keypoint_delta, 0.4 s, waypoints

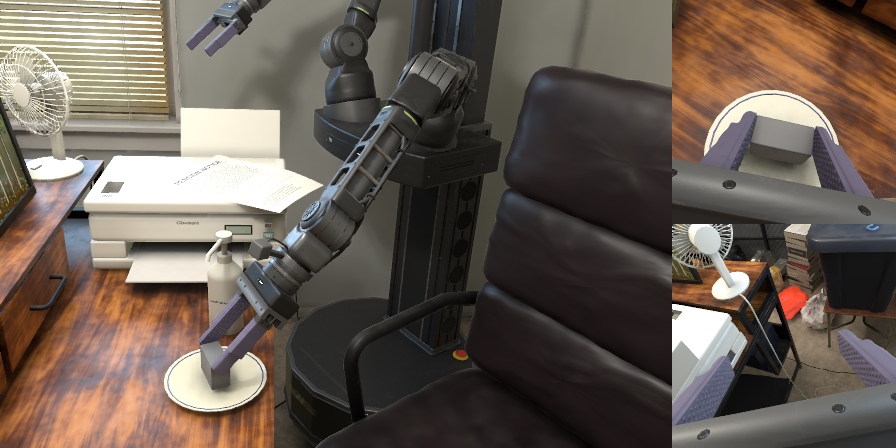R -340 298 1693, -64 61 -47, -57 4 82, 110. L -157 600 797, -63 71 -32, -45 0 89, 59. Camera 656, 2 42 91, 100 -5 0

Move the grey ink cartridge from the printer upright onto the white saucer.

R500500500500500501500500501 L500506500502500495497500506
